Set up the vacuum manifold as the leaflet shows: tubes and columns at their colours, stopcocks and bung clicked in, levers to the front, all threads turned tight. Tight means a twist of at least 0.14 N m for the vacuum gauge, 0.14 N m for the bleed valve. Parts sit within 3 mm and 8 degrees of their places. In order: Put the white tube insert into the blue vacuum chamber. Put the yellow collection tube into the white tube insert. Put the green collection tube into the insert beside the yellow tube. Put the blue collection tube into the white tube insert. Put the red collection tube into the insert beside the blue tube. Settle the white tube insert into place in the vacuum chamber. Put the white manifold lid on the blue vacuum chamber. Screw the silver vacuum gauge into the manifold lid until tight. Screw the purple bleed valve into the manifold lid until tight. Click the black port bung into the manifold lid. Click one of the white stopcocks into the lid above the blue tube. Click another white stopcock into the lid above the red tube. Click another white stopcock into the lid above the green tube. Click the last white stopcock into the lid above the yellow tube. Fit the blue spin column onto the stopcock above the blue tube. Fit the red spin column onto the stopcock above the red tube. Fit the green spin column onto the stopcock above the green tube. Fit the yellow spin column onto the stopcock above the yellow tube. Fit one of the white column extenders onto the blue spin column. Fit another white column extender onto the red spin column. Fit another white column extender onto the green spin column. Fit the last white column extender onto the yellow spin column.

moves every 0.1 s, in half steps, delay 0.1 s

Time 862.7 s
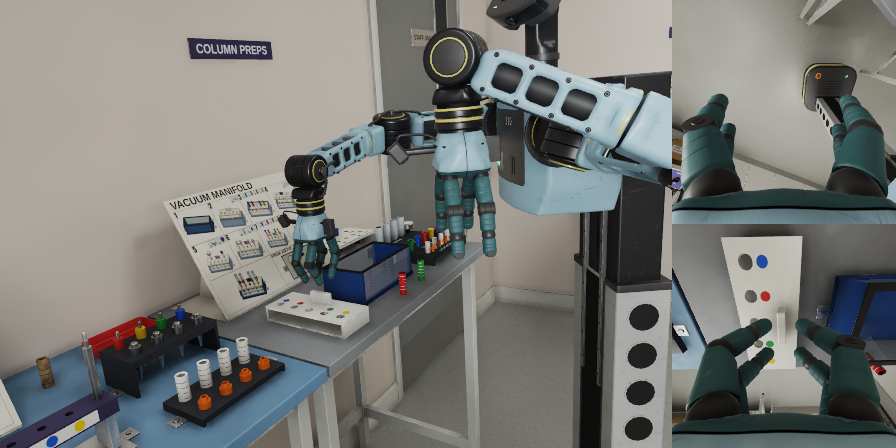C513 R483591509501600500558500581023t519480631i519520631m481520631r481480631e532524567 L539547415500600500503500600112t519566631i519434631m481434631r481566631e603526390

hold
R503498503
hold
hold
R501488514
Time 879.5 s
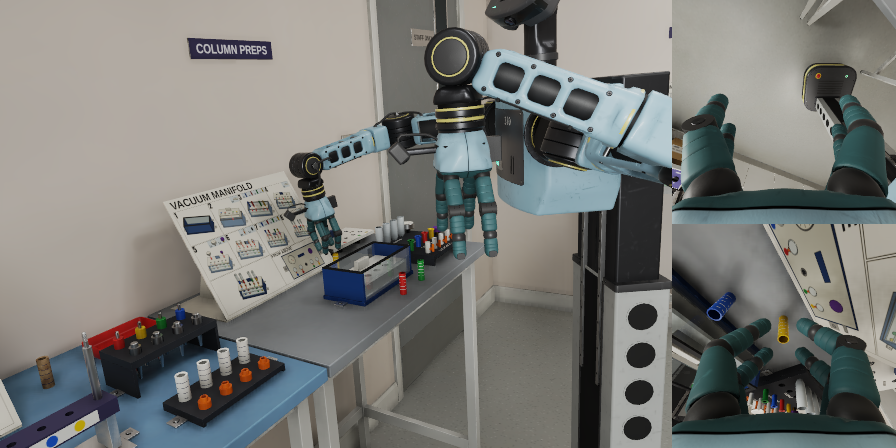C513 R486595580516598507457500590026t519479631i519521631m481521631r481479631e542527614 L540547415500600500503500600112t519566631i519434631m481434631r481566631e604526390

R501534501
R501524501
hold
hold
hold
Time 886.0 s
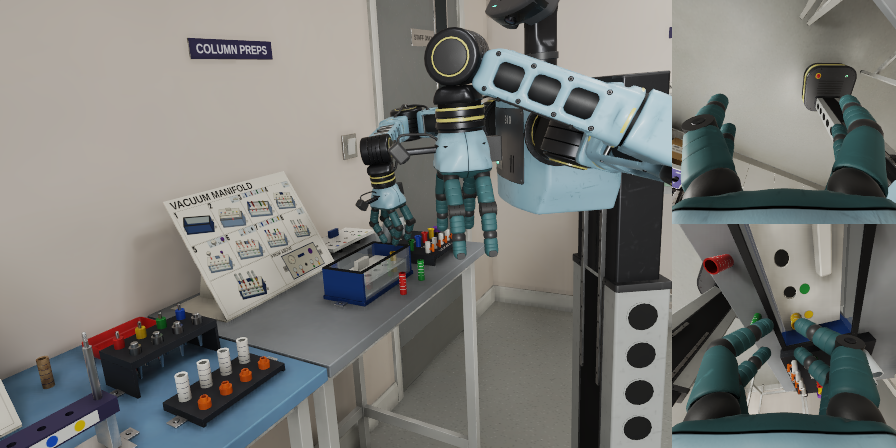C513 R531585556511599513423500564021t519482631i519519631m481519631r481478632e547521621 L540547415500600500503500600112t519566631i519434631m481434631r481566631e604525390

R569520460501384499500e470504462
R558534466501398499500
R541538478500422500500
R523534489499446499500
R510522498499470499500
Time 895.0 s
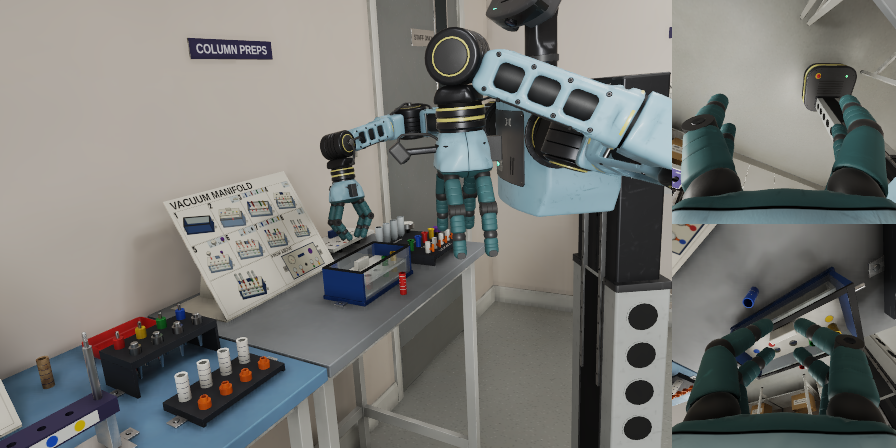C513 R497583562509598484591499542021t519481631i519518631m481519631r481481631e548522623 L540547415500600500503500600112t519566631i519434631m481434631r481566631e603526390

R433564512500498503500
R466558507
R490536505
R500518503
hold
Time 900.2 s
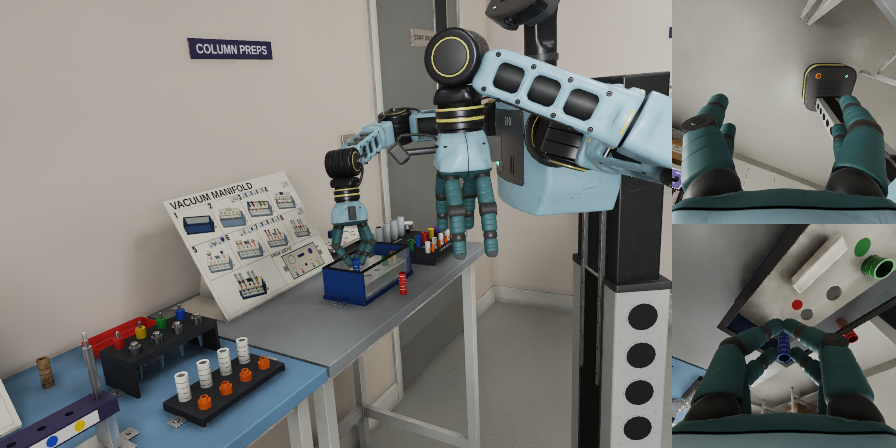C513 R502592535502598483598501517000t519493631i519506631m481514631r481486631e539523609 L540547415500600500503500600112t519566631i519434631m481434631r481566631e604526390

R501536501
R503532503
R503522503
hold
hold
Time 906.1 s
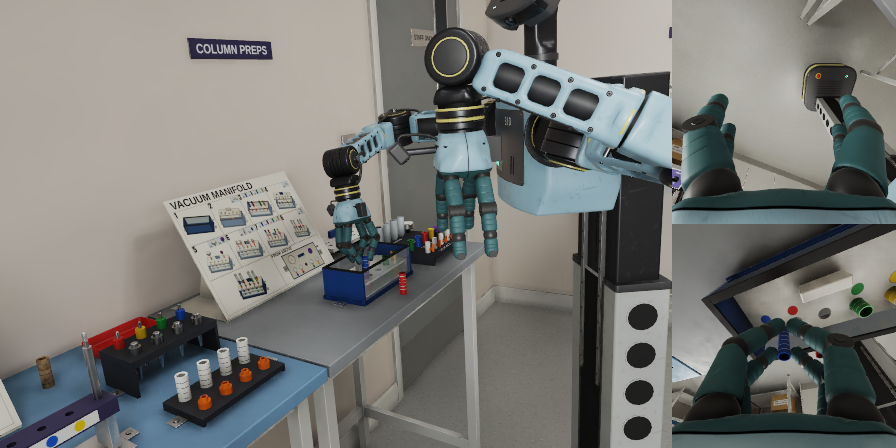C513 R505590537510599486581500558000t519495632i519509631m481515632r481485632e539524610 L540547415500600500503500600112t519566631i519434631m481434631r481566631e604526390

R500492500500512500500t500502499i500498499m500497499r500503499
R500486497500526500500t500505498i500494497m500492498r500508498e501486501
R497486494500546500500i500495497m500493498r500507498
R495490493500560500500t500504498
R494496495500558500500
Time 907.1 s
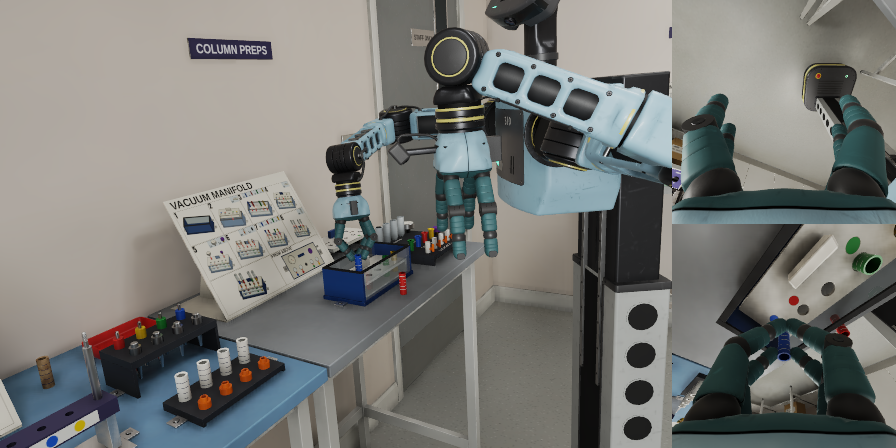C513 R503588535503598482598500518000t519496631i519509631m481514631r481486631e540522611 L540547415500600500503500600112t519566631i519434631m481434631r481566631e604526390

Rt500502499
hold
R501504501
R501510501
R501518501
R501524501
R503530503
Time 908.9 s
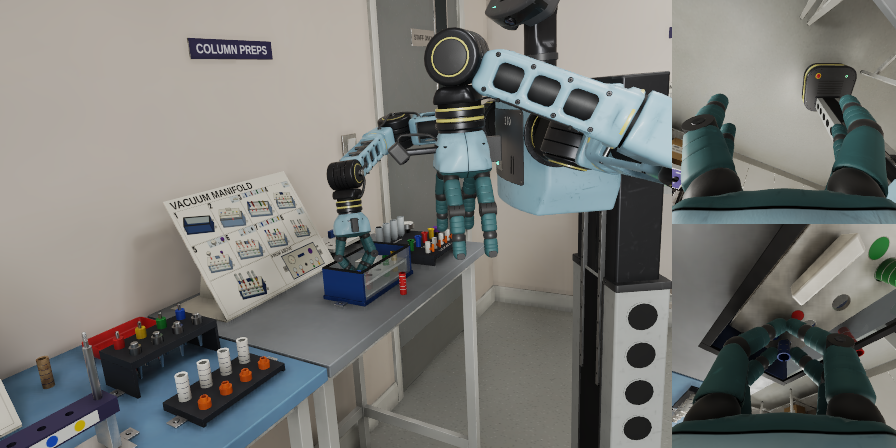C513 R503597535503599483598500518000t519496631i519509630m481513631r481486631e539526609 L540547415500600500503500600112t519566631i519434631m481434631r481566631e604526390

Rt500486501i500509501m500504500r500497500
Rt500486501i500510501m500505501r500496500
Rt500491500m500506501
R504496501m500506501r500497500
Ri500501500m500507501r500497500
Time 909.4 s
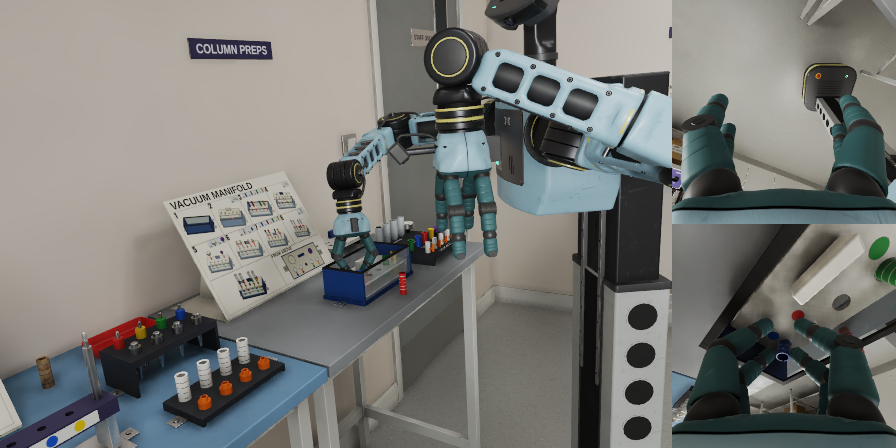C513 R503597535503599483598500518022t519481631i519519631m481515630r481483631e539526609 L540547415500600500503500600112t519566631i519434631m481434631r481566631e604526390

R503496500m500507501r500497500
R503494500t500501500i500499500m500508501
R503492500m500508501
R503482500500494500500
R506470500500486500500m500507501
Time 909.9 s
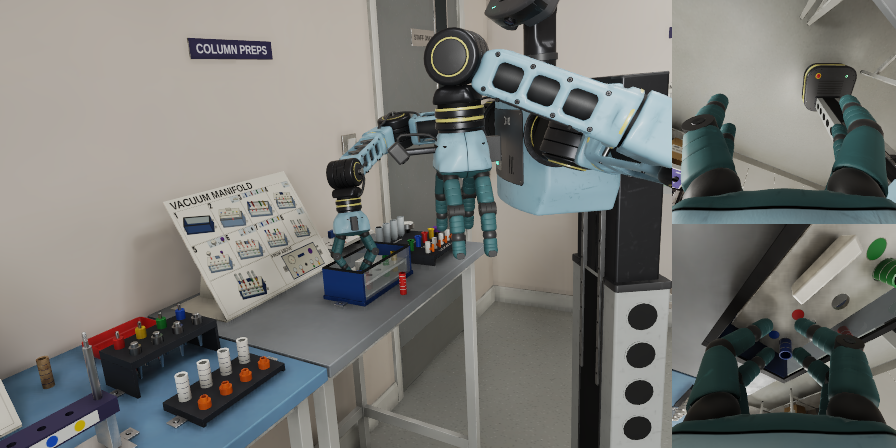C513 R503596535503599483598500519021t519481631i519519631m481519631r481480631e539525609 L540547415500600500503500600112t519566631i519434631m481434631r481566631e604526390

R508458500500460500500m500505501r500501500
R515454498500426500500m500502501
R524456495500398500500
R533464490500382500500m500497500
R539474489500376500500m500496499e486488468
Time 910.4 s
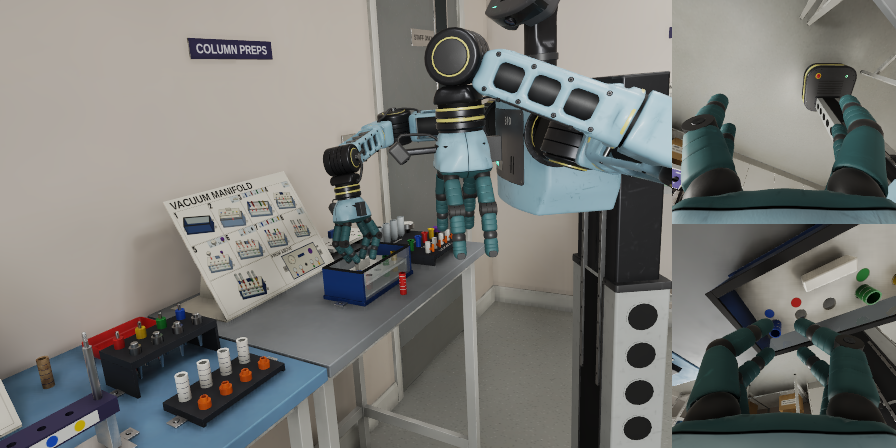C513 R507587534511599488574500567021t519482631i519518631m481523632r481481631e538523607 L540547415500600500503500600112t519566631i519434631m481434631r481566631e604526390

R540482488500372500500e486492468
R542490489500372500500e485492465
R546494488500374500500
R552498487500374500500m500499500
R552500487500374500500
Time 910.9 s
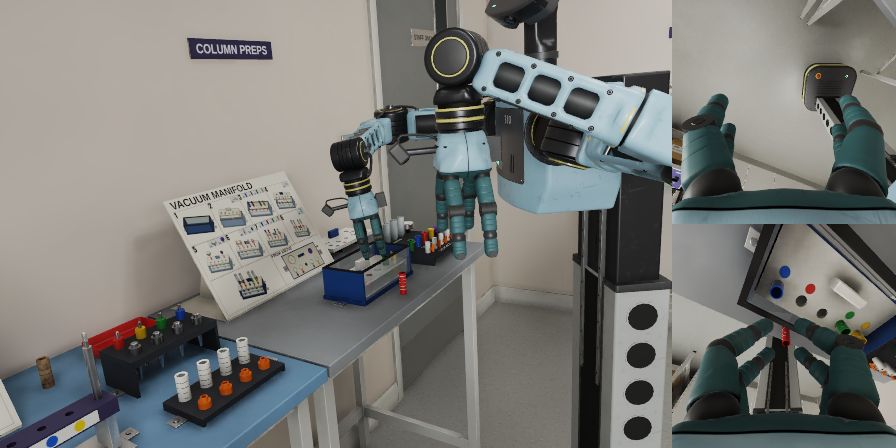C513 R516585531516599502487500599021t519482631i519518631m481519631r481481631e535521601 L540547415500600500503500600112t519566631i519434631m481434631r481566631e604525390

R549502488501374499500
R545506489501374499500
R542512489501376499500
R542518489499378499500
R541526491499382499500
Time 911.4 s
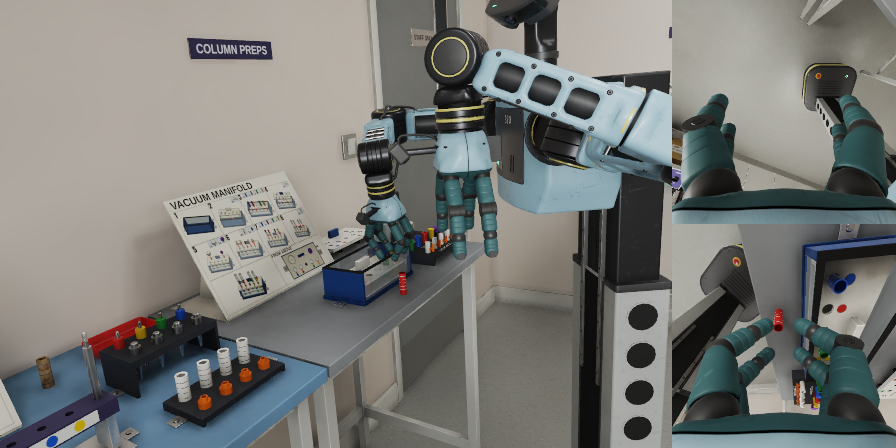C513 R525587529508598516412499548021t519482631i519518631m481519631r481481631e533521595 L540547414500600500503500600112t519566631i519434631m481434631r481566631e604525390

R534536493500388500500
R525536496500406500500
R513528498500432500500
R507516501500460500500
R503508503500480500500
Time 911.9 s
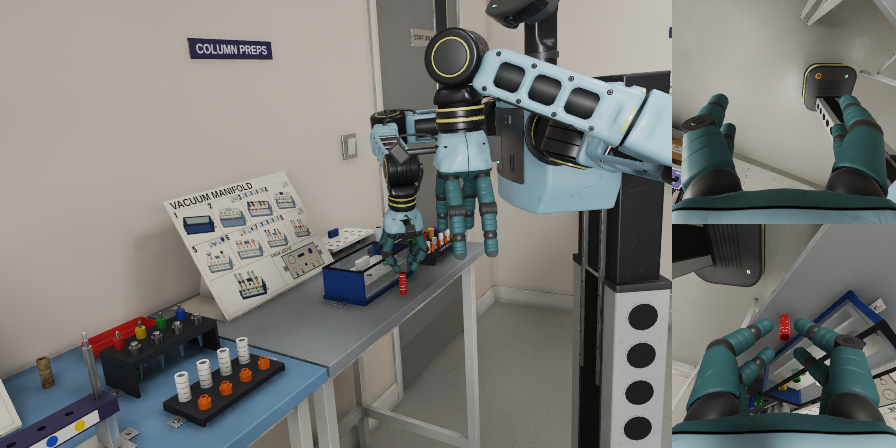C513 R530593527497598517401500485021t519482631i519518631m481519631r481481631e532523593 L540547415500600500503500600112t519566631i519434631m481434631r481566631e604525390

hold
R501500501
hold
Rt500499500i500501500m500501500r500499500
R501508501t500497500i500503500m500502500r500498500
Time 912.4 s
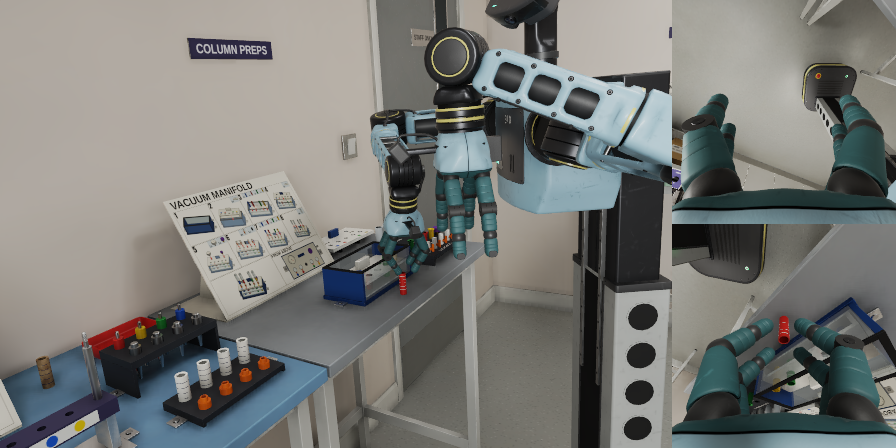C513 R530594527497598517402500482021t519481631i519518631m481519631r481481631e532523593 L540547415500600500503500600112t519566631i519434631m481434631r481566631e604525390

R501524501499502499500
R501536501
R501538501r500499500e498510493
R501526501e498504493
Re500502497 Le494502500
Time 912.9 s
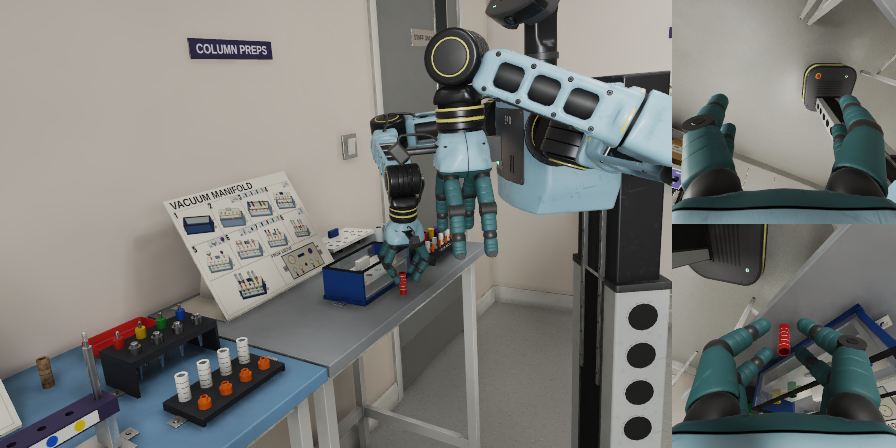C513 R530600527497599517402500482026t519479631i519521631m481521631r481479631e532525592 L540547415500600500503500600112t519566631i519434631m481434631r481566631e603526390

R503502503
hold
R503502503
Rt500501500i500499500m500499500r500501500
Rt500505500i500495500m500495500r500505500
R501500501
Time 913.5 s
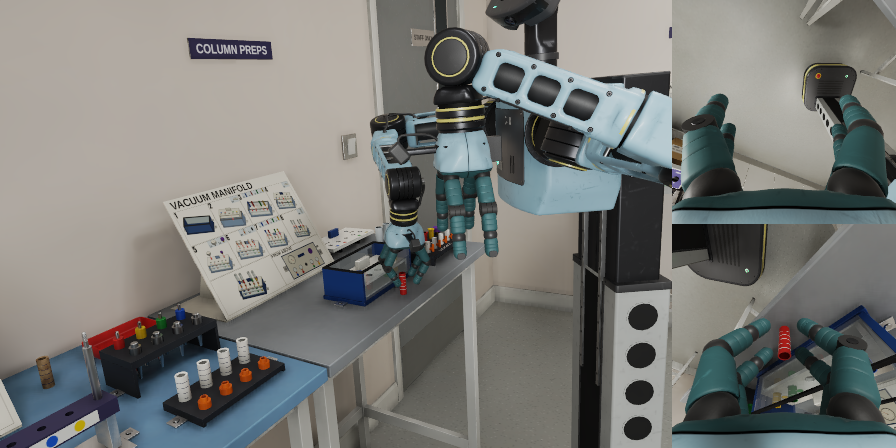C513 R530601527497599517402500483026t519479631i519521631m481520631r481480631e532526592 L540547415500600500503500600112t519566631i519434631m481434631r481566631e604526390

Rt500505500i500495500m500495500r500505500
R502500504t500505500i500495500m500495500r500505500
Rt500505500i500495500m500495500r500505500
Rt500505500i500495500m500500501r500500501
R501500501t500505500i500495500m500501500r500499500
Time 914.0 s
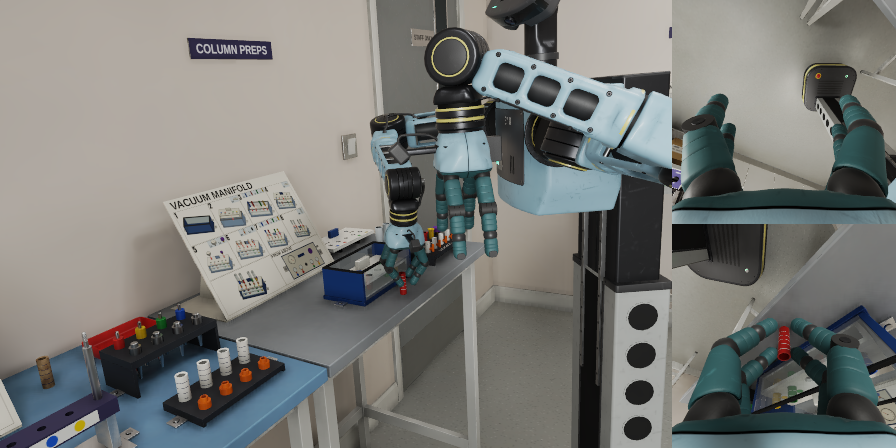C513 R530601527497599517402500482010t519488631i519513631m481514631r481485631e532526592 L540547415500600500503500600112t519566631i519434631m481434631r481566631e604526390

Rt500505500i500495500
Rt500505500i500495500r500500499
Rt500505500i500495500
R501484501500506500500t500502499i500496498m500494498r500506498
R501462501500516500500t500505497i500491495m500488496r500512496
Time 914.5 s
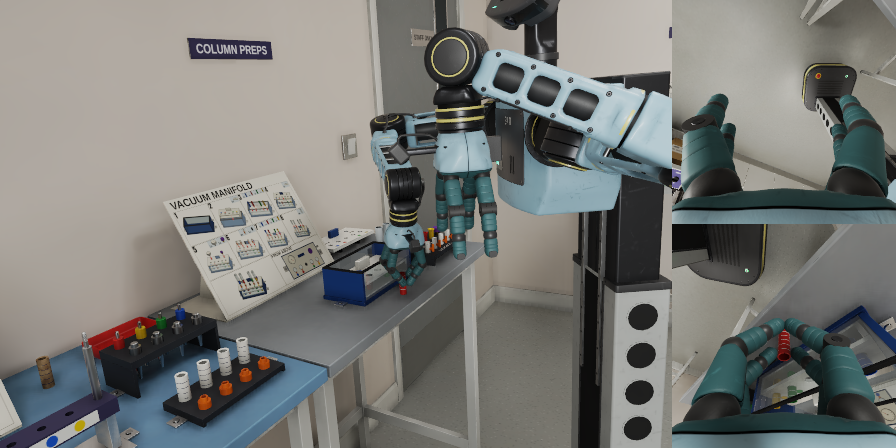C513 R530601527497599517402500483000t519494632i519508632m481516631r481484631e532526592 L540547415500600500503500600112t519566631i519434631m481434631r481566631e604526390

R497426503500542500500t500503498i500495497m500492498r500507498
R493394505500572500500
R482374511500600500500m500494498
R468370517500616500500
R445392528501616499500
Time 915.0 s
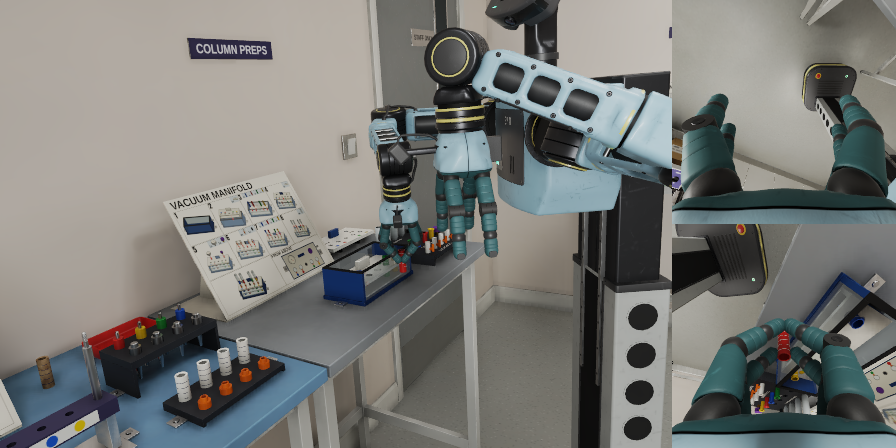C513 R528582528505599516404500528000t519494631i519507631m481514631r481486631e534517596 L540547415500600500503500600112t519566631i519434631m481434631r481566631e604526390

R424424537501610499500
R413468543501606499500t500502499
R409510544501608501500
R424552539501608501500e504518517
R442586531501604501500
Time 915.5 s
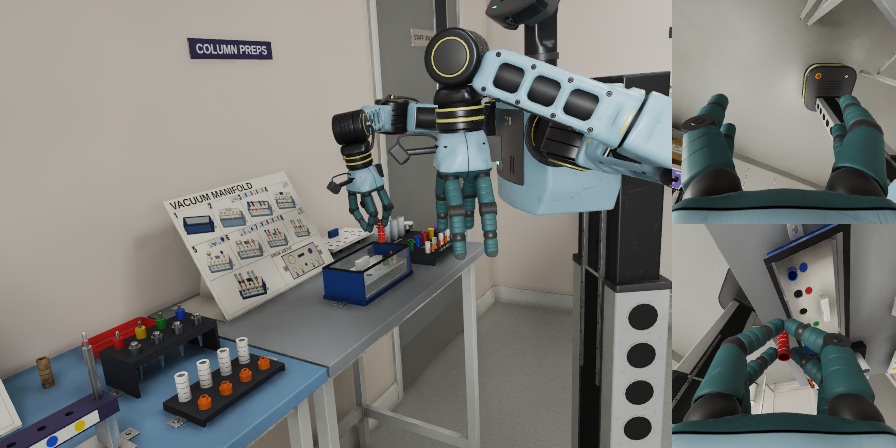C513 R511571536516598507456501590000t519494631i519507631m481514631r481486631e535516601 L540547415500600500503500600112t519566631i519434631m481434631r481566631e604526390

R466592520501586501500
R485578511500560503500i500496498
R497550506500532503500t500502499
R503524503500514503500
R503508503
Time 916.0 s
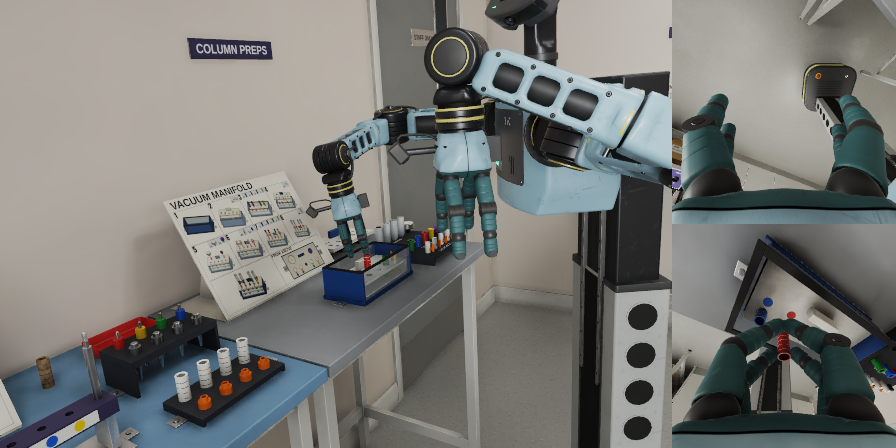C513 R505587539518598499506500600000t519494631i519507630m481514631r481486631e536522603 L540547415500600500503500600112t519566631i519434631m481434631r481566631e604526390

hold
Ri500497499
hold
R503502503
R503506503501500499500
R503514503503500497500
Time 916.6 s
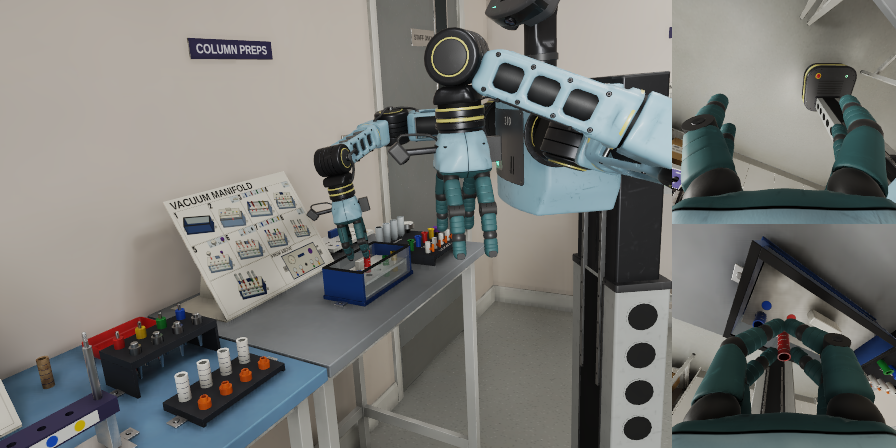C513 R505588539517599499507499600000t519494631i519507631m481514631r481486631e536522603 L540547415500600500503500600112t519566631i519434631m481434631r481566631e604526390

R503520503
R503526503
R503532503
R501534501500500503500
R501534501
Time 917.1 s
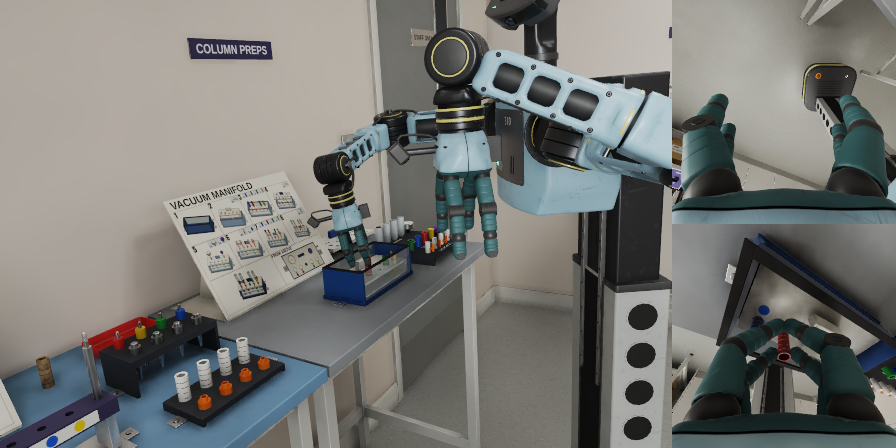C513 R505593539519598501507498600000t519494631i519507631m481514631r481486631e535525602 L540547415500600500503500600112t519566631i519434631m481434631r481566631e604526390

R501524501
hold
R503504503
hold
hold
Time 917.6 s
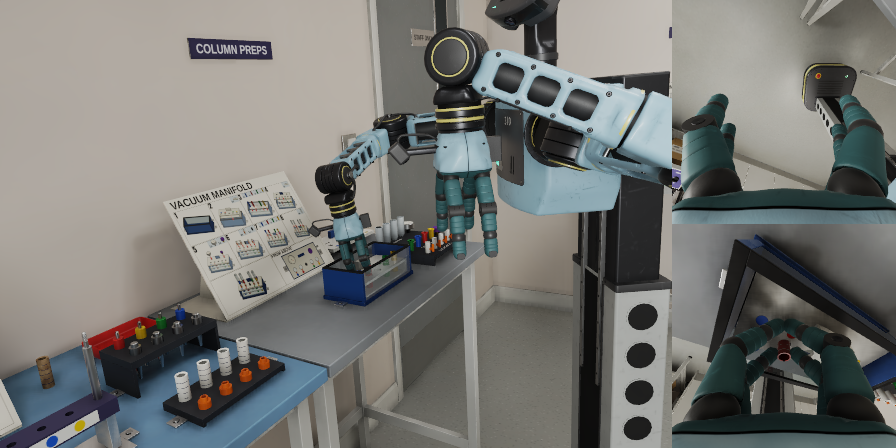C513 R505597539518598501506498600000t519494631i519507631m481514631r481486631e535526602 L540547415500600500503500600112t519566631i519434631m481434631r481566631e604526390

hold
R501498501t500500499i500498499m500495499r500505499
Rt500494500i500505500m500499499r500501499
Rt500488501i500511501m500504500r500497500
Rt500488501i500512501m500504500r500496500
R503498503m500504499r500496500
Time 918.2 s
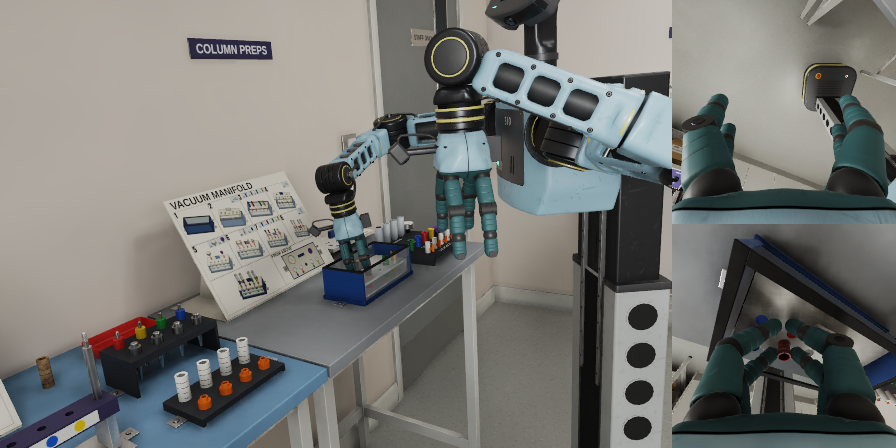C513 R505597539518598501507498600012t519486631i519513631m481516631r481484631e535526602 L540547415500600500503500600112t519566631i519434631m481434631r481566631e604526390

Rt500497500i500504500m500502500
R503496503t500501500i500501500r500499500
R501494501t500501500
R501492501
R501490501500498500500
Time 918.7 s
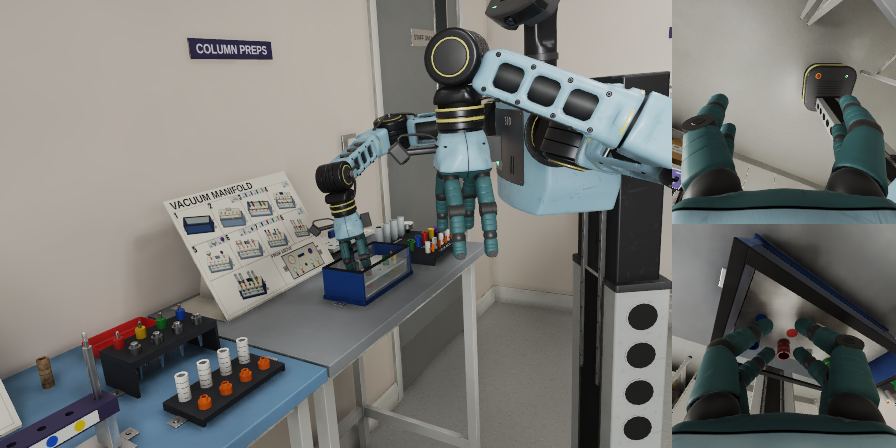C513 R505597539518598501506498600021t519482631i519519631m481519631r481481631e535526602 L540547415500600500503500600112t519566631i519434631m481434631r481566631e604526390

R503480503501492501500
R502468504504480504500
R503462511509458508500
R507466522513436512500
R510476533515414519500
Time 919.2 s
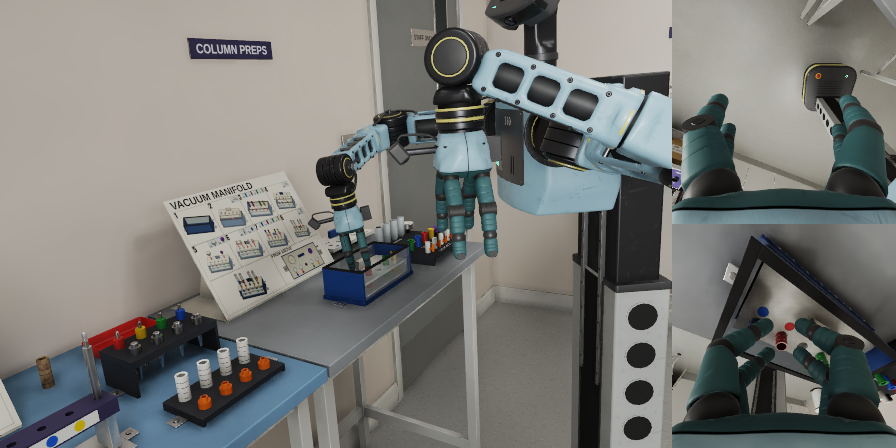C513 R505591540514599507491495599021t519482631i519519631m481519631r481481631e535522602 L540547415500600500503500600112t519566631i519434631m481434631r481566631e604526390

R512488543515400525500
R514494550513398528500
R514500553510404525500e530476557
R512500546507424519500
R507500534504448514500
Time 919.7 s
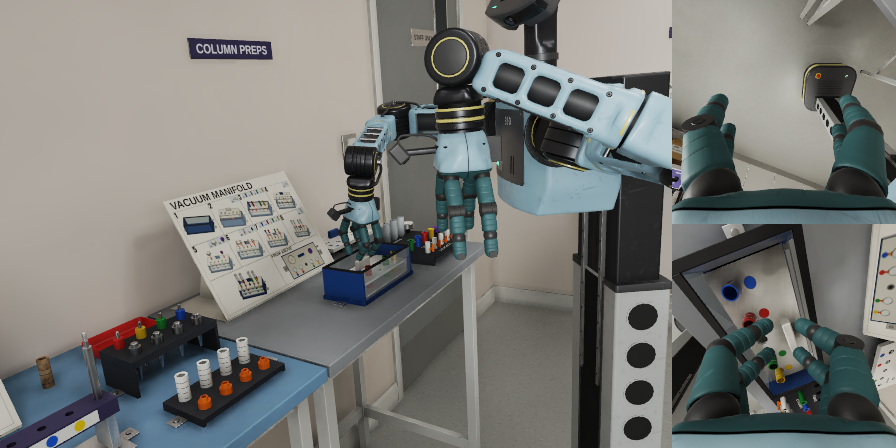C513 R507589550486598517430478568021t519482631i519519631m481519631r481481631e540517612 L540547415500600500503500600112t519566631i519434631m481434631r481566631e604526390

R505500518502472507500
hold
hold
hold
hold
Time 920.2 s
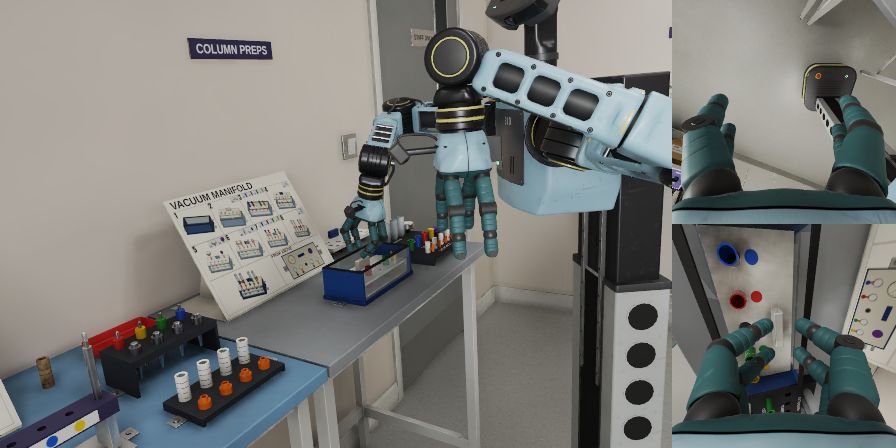C513 R507589553479597515420474555021t519482631i519519631m481519631r481481631e542516615 L540547415500600500503500600112t519566631i519434631m481434631r481566631e604526390

R501510501
R501520501499500501500
R501528501
R503528503
R503526503
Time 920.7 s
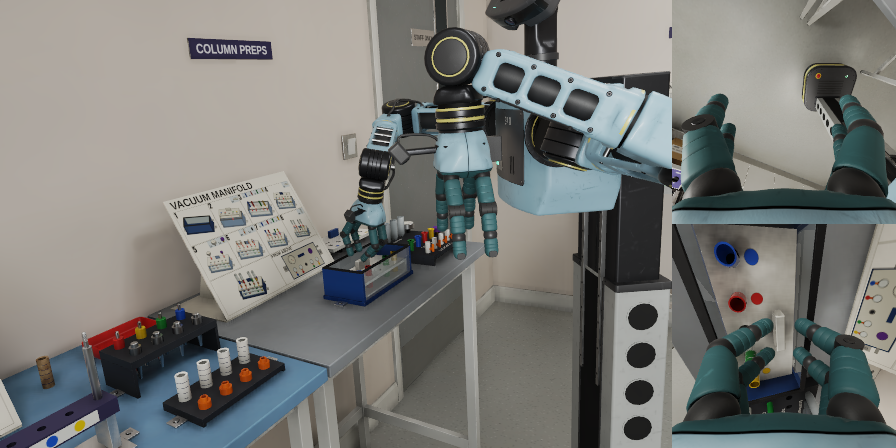C513 R507593552479597515421474555021t519482631i519519631m481519631r481481631e542518614 L540547415500600500503500600112t519566631i519434631m481434631r481566631e604526390

R503522503
hold
hold
hold
hold
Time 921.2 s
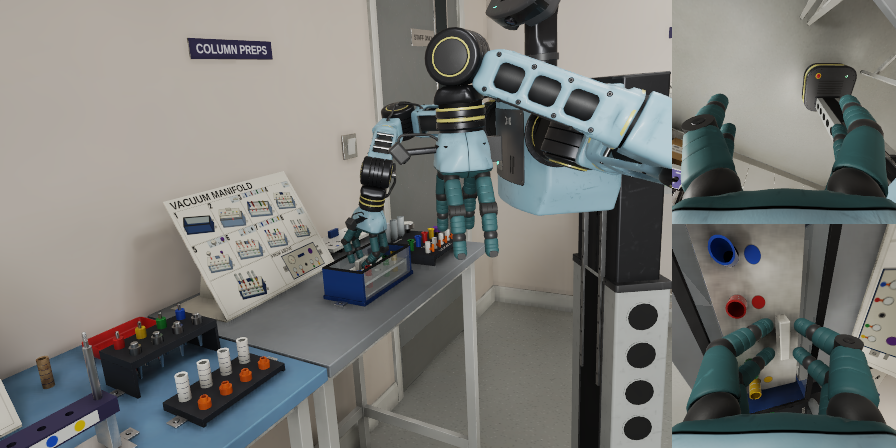C513 R507596552478597515421474555020t519482631i519518631m481518631r481481631e542520614 L540547415500600500503500600112t519566631i519434631m481434631r481566631e604526390

R500502503t500505500i500495500m500495500r500505500
hold
R503504503t500505500i500495500m500495500r500505500
Rt500503500i500495500m500495500r500505500
Rt500500499i500495500m500495500r500505500
Rt500503499i500496499m500496499r500503499
R501498501t500507497i500489495m500489495r500509496
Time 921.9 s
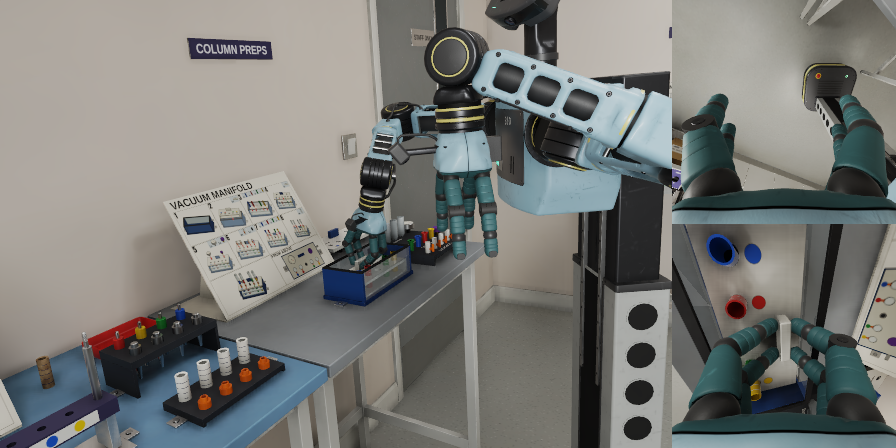C513 R507597553478597515421474555010t519487631i519513632m481513632r481487632e542520614 L540547415500600500503500600112t519566631i519434631m481434631r481566631e604526390

R501496501t500512495i500483491m500483491r500516492
R500496500t500513495i500481490m500480490r500519491
Rm500482491
R499500499
R500502500m500482491
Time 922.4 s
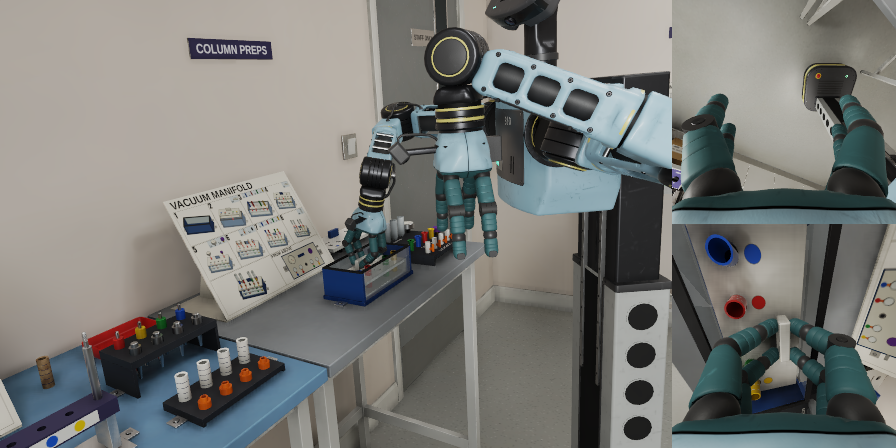C513 R507596552479597514421474555007t519488630i519511631m481511631r481488631e542520614 L540547415500600500503500600112t519566631i519434631m481434631r481566631e604526390

hold
hold
hold
Rt500506498i500490496m500490496r500509496
R501498501t500499500i500499500m500499500r500499500
Rt500498500i500502500m500502500r500498500
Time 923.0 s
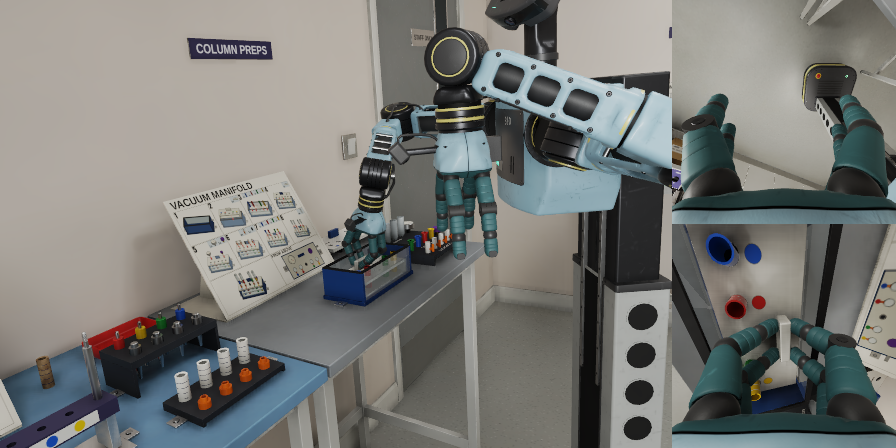C513 R507597552479597514421474555009t519488631i519513631m481512631r481487631e541520614 L540547415500600500503500600112t519566631i519434631m481434631r481566631e604526390

Rt500496500i500503500m500504500r500496500
hold
R503494503
R503476503
R502454507i500501500
